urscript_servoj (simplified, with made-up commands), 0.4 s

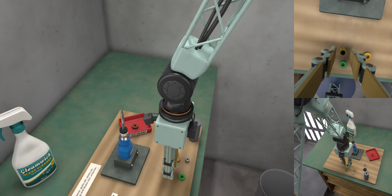R joints 1 33 126 1 21 -2, 636 -13 71, 0 0 -100, -1 -100 0, 37. Torso joints 148. Camera 555 454 727, 25 -74 -62, -95 -32 0
servoj([0.0232, 0.5841, 2.1928, 0.0114, 0.3626, -0.0278])
rq_move(201)
set_torso([0.148])

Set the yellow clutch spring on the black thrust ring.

servoj([0.0231, 0.6065, 2.1970, 0.0114, 0.3371, -0.0279])
